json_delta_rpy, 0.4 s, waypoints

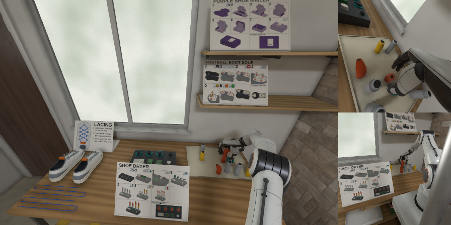R 779 -233 99, -1 0 -100, 78 62 -1, 61, tips 21 26 177, 33 109 178, 9 108 178, -14 57 94, -30 55 84. Base. Camera 34 162 854, 89 7 -46, 8 -100 0

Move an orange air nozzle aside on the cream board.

{"arm": {"position": {"x": 16.7, "y": 0.2, "z": -52.4}, "rotation": {"roll": -0.1, "pitch": -0.3, "yaw": 0.0}, "grip": 0.39, "thumb": {"thumb_x": 0.0, "thumb_y": 3.2, "thumb_z": -0.5}, "index": {"index_x": 0.0, "index_y": -2.5, "index_z": -0.1}, "middle": {"middle_x": 0.0, "middle_y": -2.1, "middle_z": -0.5}, "ring": {"ring_x": 0.0, "ring_y": -0.4, "ring_z": -1.3}, "little": {"little_x": -0.2, "little_y": 0.2, "little_z": 0.4}}, "base": {"forward": 0.0, "left": -0.2, "turn_left": 0.0}}
